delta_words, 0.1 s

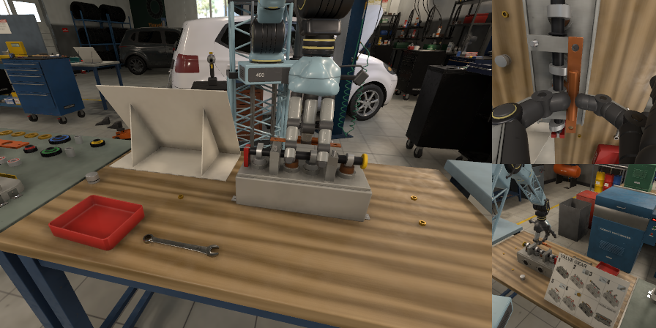R 137 206 513, -1 100 1, -21 0 -98, 5, tips 0 -17 158, 30 112 167, 0 11 160, -30 115 165. Base. Camera 394, 0 47 88, 100 0 0

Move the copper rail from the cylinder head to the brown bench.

R up 1 close 5t500507496i500497502m500489494r500496503 B500500500
